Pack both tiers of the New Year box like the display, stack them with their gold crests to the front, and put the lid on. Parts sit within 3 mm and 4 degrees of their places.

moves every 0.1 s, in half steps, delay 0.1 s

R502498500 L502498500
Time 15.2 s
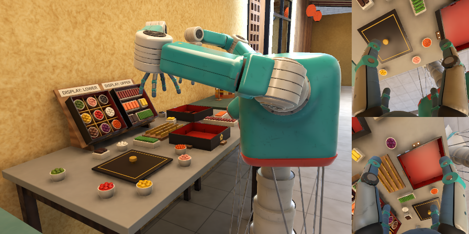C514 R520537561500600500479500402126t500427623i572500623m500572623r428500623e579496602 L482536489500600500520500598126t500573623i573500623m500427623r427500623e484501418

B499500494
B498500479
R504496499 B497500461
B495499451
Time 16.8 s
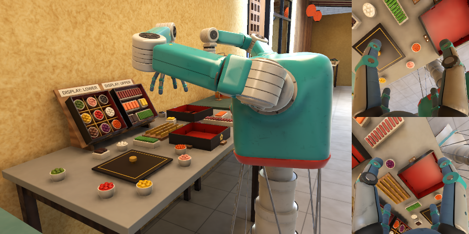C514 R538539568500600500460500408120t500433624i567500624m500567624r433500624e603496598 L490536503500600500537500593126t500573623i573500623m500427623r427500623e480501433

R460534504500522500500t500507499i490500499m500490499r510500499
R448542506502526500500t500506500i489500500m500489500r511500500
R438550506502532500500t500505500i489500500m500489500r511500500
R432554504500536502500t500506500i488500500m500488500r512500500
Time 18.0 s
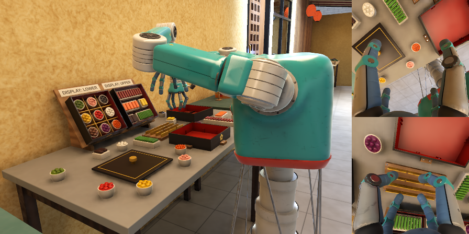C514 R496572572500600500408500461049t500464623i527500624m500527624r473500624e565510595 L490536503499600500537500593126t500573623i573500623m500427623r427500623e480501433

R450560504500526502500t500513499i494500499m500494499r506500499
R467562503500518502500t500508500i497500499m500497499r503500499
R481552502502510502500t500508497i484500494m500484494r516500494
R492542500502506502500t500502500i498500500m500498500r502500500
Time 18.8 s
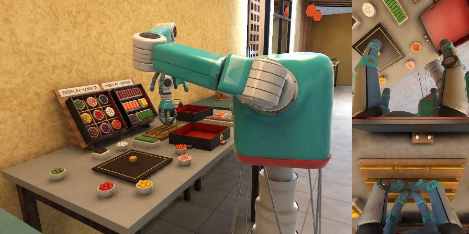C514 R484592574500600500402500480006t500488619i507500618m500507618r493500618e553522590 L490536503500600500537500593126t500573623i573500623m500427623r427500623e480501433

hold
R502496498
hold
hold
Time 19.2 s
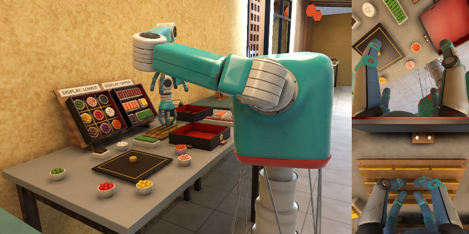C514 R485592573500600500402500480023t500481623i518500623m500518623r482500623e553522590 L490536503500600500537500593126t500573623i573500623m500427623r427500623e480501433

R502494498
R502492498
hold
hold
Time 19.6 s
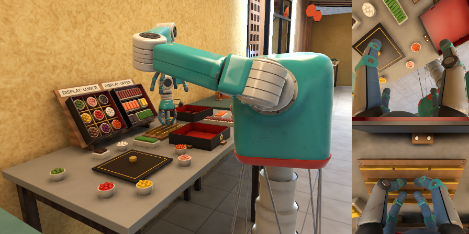C514 R485592573500600500402500480024t500481623i519500623m500519623r481500623e553522590 L490536503500600500537500593126t500573623i573500623m500427623r427500623e480501433

hold
R502504498
R501512496
R501522496
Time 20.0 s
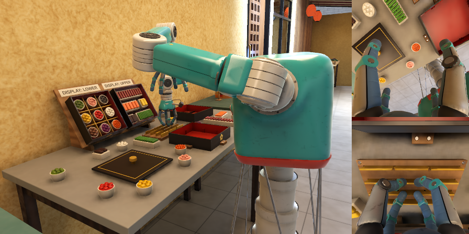C514 R485593573500600500402500480024t500481623i519500623m500519623r481500623e553522590 L490536503500600500537500593126t500573623i573500623m500427623r427500623e480501433

R500528498
R500524498
R500514500
R500504500
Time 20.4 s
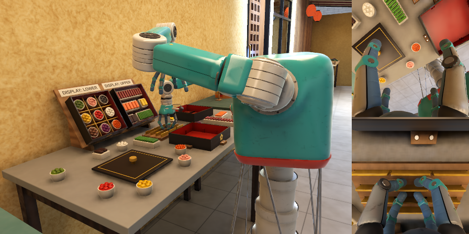C514 R485598573500600500402500480024t500481623i519500623m500519623r481500623e552526589 L490536503500600500537500593126t500573623i573500623m500427623r427500623e480501433

hold
hold
Rt500505500i496500500m500496500r504500500
Rt500506500i495500500m500495500r505500500
Rt500506500i495500500m500495500r505500500
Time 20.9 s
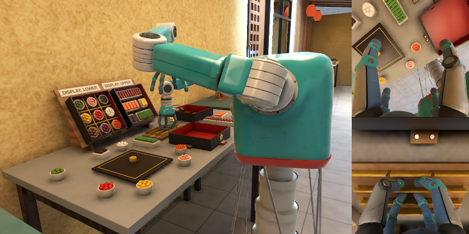C514 R484599573500600500402500480020t500484623i517500623m500517623r483500623e552526589 L490536503500600500537500593126t500573623i573500623m500427623r427500623e480501433

Rt500505500i495500500m500495500r505500500
Rt500501499i498500499m500498499r502500499
Rt500508496i489500495m500489495r511500495
Rt500502500i497500500m500497500r503500500
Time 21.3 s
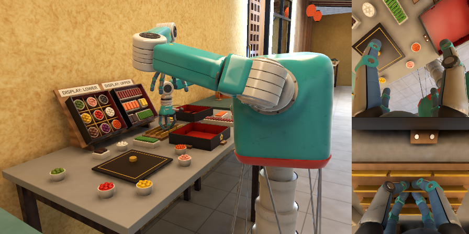C514 R484599573500600500402500480010t500489623i512500623m500512623r488500623e552526589 L490536503500600500537500593126t500573623i573500623m500427623r427500623e480501433

R502488498500502500500t500505498i493500497m500493497r507500497
R502476498t500512493i484500490m500483490r517500490
R502468498t500517488i477500483m500477483r523500483
R505460497500498500500t500513491i482500487m500481487r519500487e505472503
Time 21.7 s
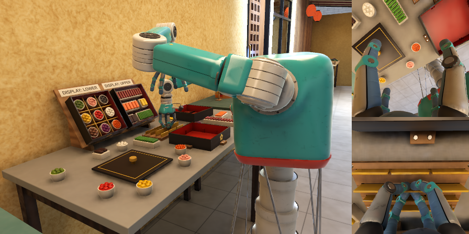C514 R484596573500600500402500481004t500492622i509500621m500509622r491500622e552525589 L490536503500600500537500593126t500573623i573500623m500427623r427500623e480501433

R514446491500496500500t500511493i484500489m500483489r517500489
R522436482500494500500t500511493i483500489
R532448472500490500500t500513492i482500488m500482488r518500488
R539468467500488500500
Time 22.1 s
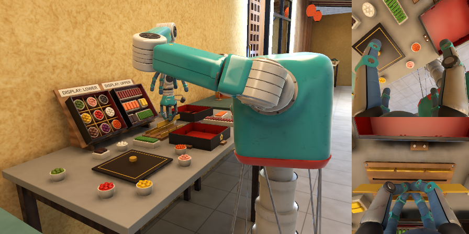C514 R488585570500600500403500477003t500492621i508500621m500509621r491500621e555518591 L490536503500600500537500593126t500573623i573500623m500427623r427500623e480501433

R537484471500490500500
R532494474500490500500
R542498466500486500500
R557498452500482498500
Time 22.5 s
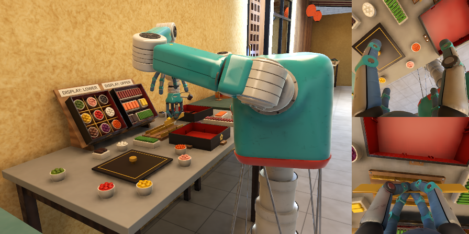C514 R496582563499600500405500469003t500492622i508500621m500509621r491500621e559515593 L490536503500600500537500593126t500573623i573500623m500427623r427500623e480501433

R571498441500478498500
R579500435500476500500e521492508
R569502443500480500500e513492505
R552506456500484500500e507496504
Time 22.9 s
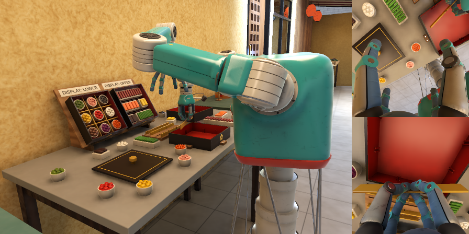C514 R511582550500600500412500453003t500492622i508500621m500509621r491500621e564514596 L490536503500600500537500593126t500573623i573500623m500427623r427500623e480501433

R530514473498490500500
R515518489
R505512497
hold
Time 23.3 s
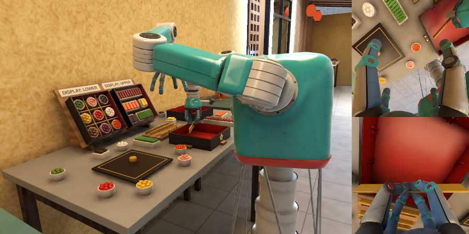C514 R517586545500600499415500448003t500492622i508500621m500509621r491500621e565515596 L490536503500600500537500593126t500573623i573500623m500427623r427500623e480501433

hold
hold
hold
hold
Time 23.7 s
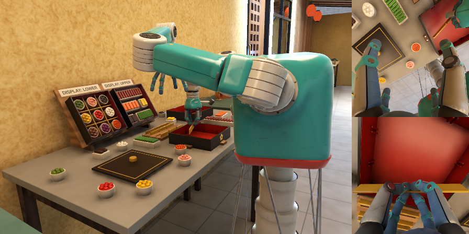C514 R517586545500600499415500448003t500492621i508500621m500509621r491500621e565515596 L490536503500600500537500593126t500573623i573500623m500427623r427500623e480501433

R502498500
hold
R500498500
hold
hold
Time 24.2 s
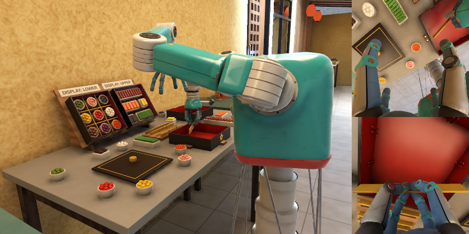C514 R517586545500600499414500448003t500492622i508500621m500509621r491500621e565515596 L490536503500600500537500593126t500573623i573500623m500427623r427500623e480501433

R504506501502498500500
R506512501
R506514501500506500500
R504512501498514500500
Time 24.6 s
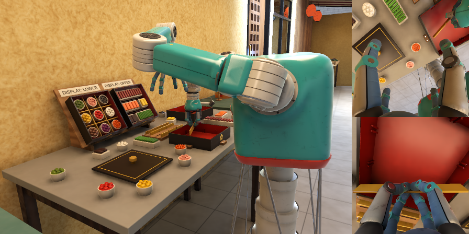C514 R517588545500600500415500447003t500492622i508500621m500509621r491500621e565516596 L490536503500600500537500593126t500573623i573500623m500427623r427500623e480501433

R502508500500524502500
R502506498500532502500
R502504498500534500500
R502502500500532500500
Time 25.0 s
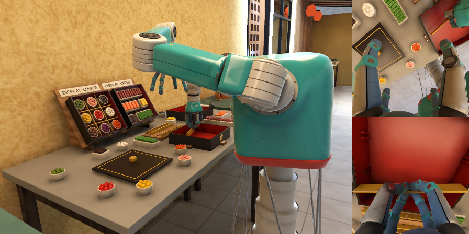C514 R517590546499600499407499463003t500492622i508500621m500509621r491500621e565518596 L490536503500600500537500593126t500573623i573500623m500427623r427500623e480501433

R502506500500522500500
R502510500500510500500
R502512500
R502514498
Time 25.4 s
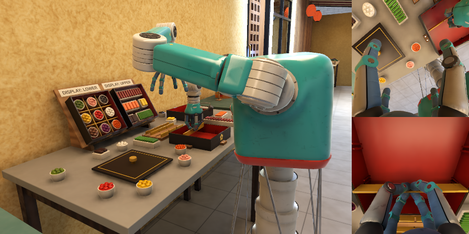C514 R518592546500600499402500479003t500492621i508500621m500509621r491500621e565519596 L490536503500600500537500593126t500573623i573500623m500427623r427500623e480501433

R502518498
R500522500
R500520500
R502514498
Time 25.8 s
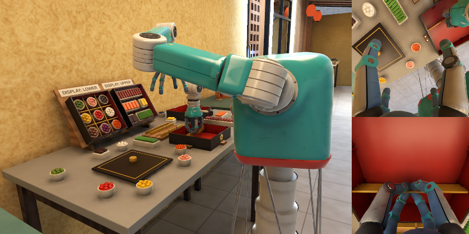C514 R518597546500600499402500479003t500492622i508500621m500509621r491500621e564522596 L490536503500600500537500593126t500573623i573500623m500427623r427500623e480501433

R502508500
hold
hold
hold
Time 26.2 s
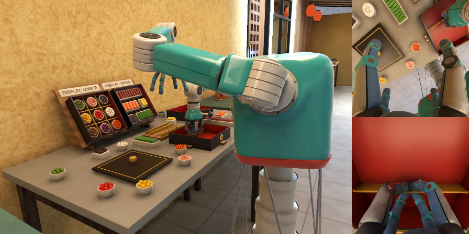C514 R518599546500600499402500479003t500492622i508500621m500509621r491500621e564523596 L490536503500600500537500593126t500573623i573500623m500427623r427500623e480501433

Rt500506497i490500495m500490495r510500495
Rt500499500i499500500m500499500r501500500
Rt500499500i502500500m500501500r499500500
Rt500498500i503500500m500503500r497500500
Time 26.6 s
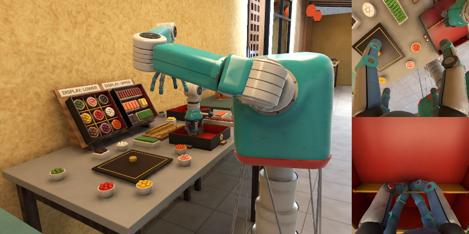C514 R518599546500600499402500479005t500491622i509500622m500509622r491500622e564523596 L490536503500600500537500593126t500573623i573500623m500427623r427500623e480501433

Rt500497499i504500499m500504499r496500499
Rt500494500i506500500m500506500r494500500
Rt500492501i507500501m500507501r493500501
R500496498t500494501
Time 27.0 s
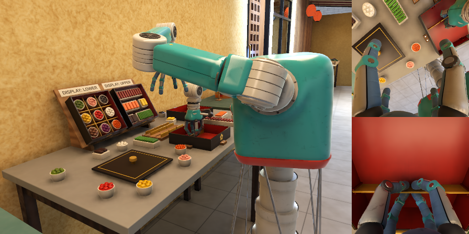C514 R518599546500600499402500479012t500487622i513500621m500513621r487500621e564523596 L490536503500600500537500593126t500573623i573500623m500427623r427500623e480501433

Rt500497501
Ri502500501
R502490500
R502478498
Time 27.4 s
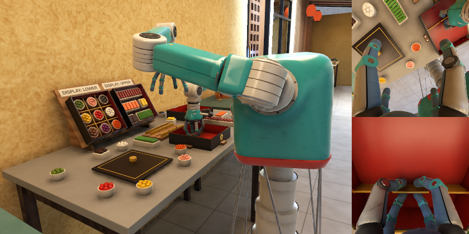C514 R517599546500600499402500479023t500481623i518500622m500518623r482500623e564523596 L490536503500600500537500593126t500573623i573500623m500427623r427500623e480501433

R500468498
R500464500
R495458505
R485448515
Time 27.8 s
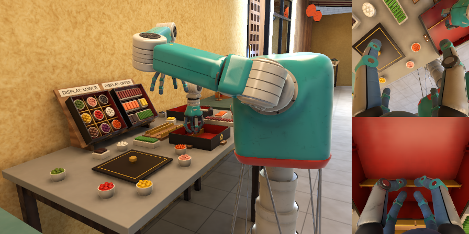C514 R517594546500600499402500479023t500481623i519500623m500518623r482500623e565520596 L490536503500600500537500593126t500573623i573500623m500427623r427500623e480501433

R475454521
R470472527e495482495
R465488530
R463494531
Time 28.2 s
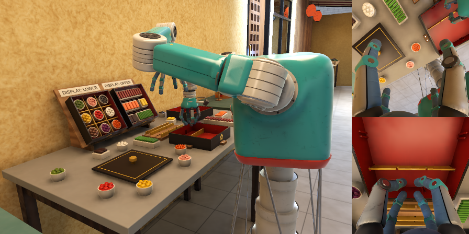C514 R512585550500600500402500479023t500481623i519500623m500518623r482500623e565515596 L490536503500600500537500593126t500573623i573500623m500427623r427500623e480501433

R453498541500502500500
R437498557
R433506560
R443518549
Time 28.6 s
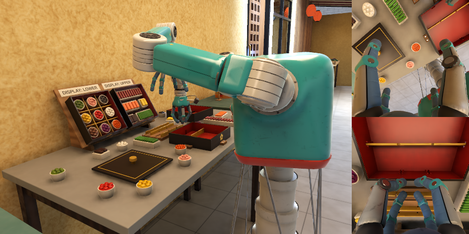C514 R501585560500600500402500480023t500481623i519500623m500518623r482500623e562517595 L490536503499600500537500593126t500573623i573500623m500427623r427500623e480501433

R463526533
R483528515
R497520505
R502508500
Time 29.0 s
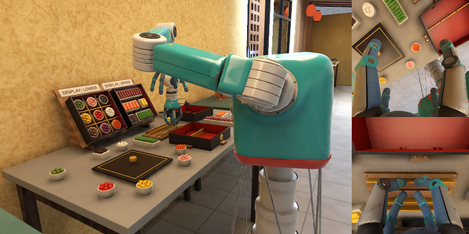C514 R492591568500600500402500480023t500481623i519500623m500518623r482500623e557521593 L490536503500600500537500593126t500573623i573500623m500427623r427500623e480501433

hold
hold
hold
R500508500500502500500
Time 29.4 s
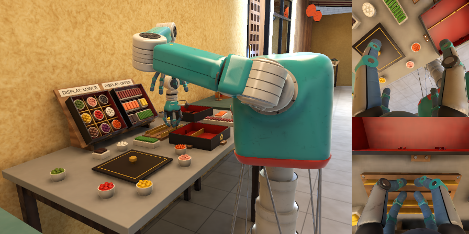C514 R492592568500600500402500480023t500481623i519500623m500518623r482500623e557522593 L490536503500600500537500593126t500573623i573500623m500427623r427500623e480501433

R498522500500504502500
R498528500
R500524500500500500500e495508497
R502514498
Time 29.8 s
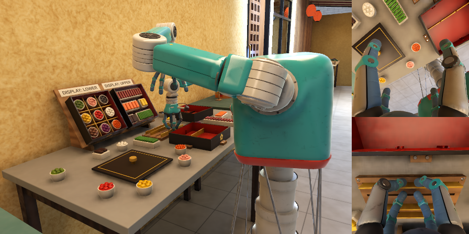C514 R491597568499600500402499481023t500481623i519500623m500518623r482500623e557524592 L490536503500600500537500593126t500573623i573500623m500427623r427500623e480501433

hold
hold
hold
Rt500505500i496500500m500496500r504500500
hold
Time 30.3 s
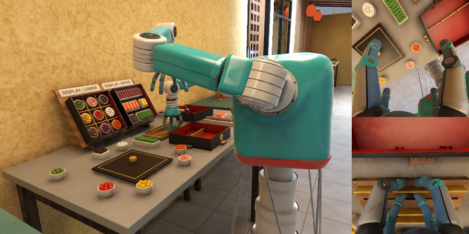C514 R491599568500600500402499481023t500481623i519500623m500518623r482500623e556524592 L490536503500600500537500593126t500573623i573500623m500427623r427500623e480501433

Rt500505500i495500500m500496500
Rt500505500i495500500m500496500r504500500
Rt500504500i495500500m500496500r504500500
Ri495500500m500496500r504500500
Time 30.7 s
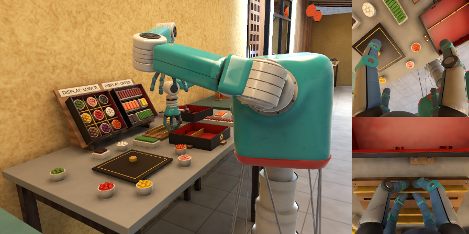C514 R491599568500600500402499481014t500487623i514500623m500514623r485500623e556524592 L490536503500600500537500593126t500573623i573500623m500427623r427500623e480501433

Rt500503498i496500498m500496498r504500498
Rt500509495i487500493m500487493r513500493
Rt500515491i480500487m500480487r520500487
Ri480500487m500480487r520500487
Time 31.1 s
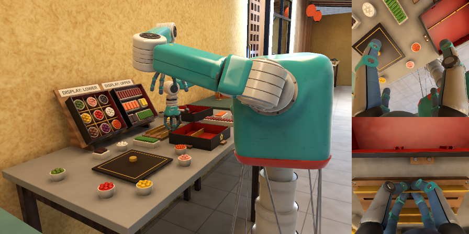C514 R491599568500600500402499481006t500491622i510500622m500510622r489500622e556524592 L490536503500600500537500593126t500573623i573500623m500427623r427500623e480501433

R500492500t500514492
R500482498t500513492i482500488m500482488r518500488
R502472498t500512492i483500488m500483489r517500489
R504466499t500512493i483500489r517500490
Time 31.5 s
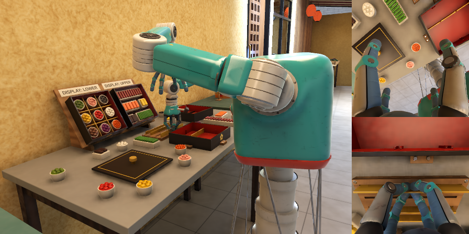C514 R491597568499600500402499481003t500492622i508500621m500509621r491500621e556524592 L490536503500600500537500593126t500573623i573500623m500427623r427500623e480501433

R509454494500498500500t500511493i484500490m500484490r516500490
R517438487500496500500
R529438477500492500500i485500490
R544452466500490500500
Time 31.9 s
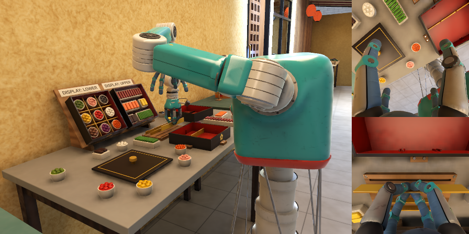C514 R493588567499600500402499480003t500492622i508500621m500509621r491500621e559519593 L490536503500600500537500593126t500573623i573500623m500427623r427500623e480501433

R544472464500490500500
R534486472500492498500
R532494476500492498500e511490504
R541498468500490500500e513490505
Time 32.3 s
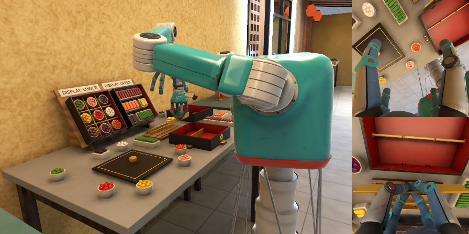C514 R501581560500600500404500473003t500492622i508500621m500509621r491500621e563515595 L490536503500600500537500593126t500573623i573500623m500427623r427500623e480501433

R558498455500486500500i485500491m500485491r515500491e519494508
R573498444500482500500e521492508
R581498435500478500500
R583498433500478500500
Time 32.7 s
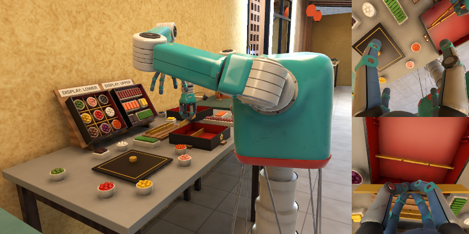C514 R513581550500600500407500462003t500492622i508500622m500509621r491500621e567513597 L490536503500600500537500593126t500573623i573500623m500427623r427500623e480501433

R576502440500482498500
R559510453500486498500
R537516469498490500500
R519520486
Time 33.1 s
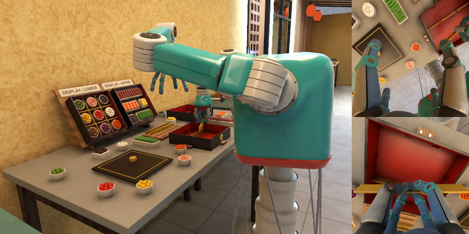C514 R529582538500600500414500450003t500492622i508500622m500509621r491500621e567513597 L490536503500600500537500593126t500573623i573500623m500427623r427500623e480501433

R509516496
R502508498
R500500498
hold
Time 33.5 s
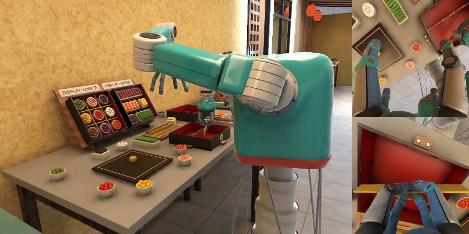C514 R532586535500600499415499448003t500492622i508500622m500509621r491500621e567516597 L490536503500600500537500593126t500573623i573500623m500427623r427500623e480501433

hold
R504504503500498500500
R505512505
R505516505500506500500
R504514501500514500500
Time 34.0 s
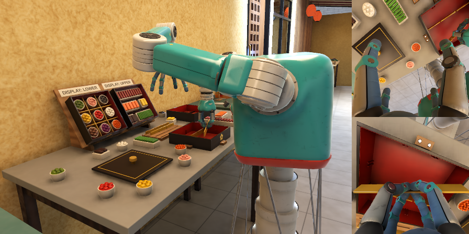C514 R532587536500600499415500447003t500492622i508500622m500509621r491500621e567517597 L490536503500600500537500593126t500573623i573500623m500427623r427500623e480501433

R500510498500524502500
R500506500500532502500
R502502500500534500500
R502502500500532500500
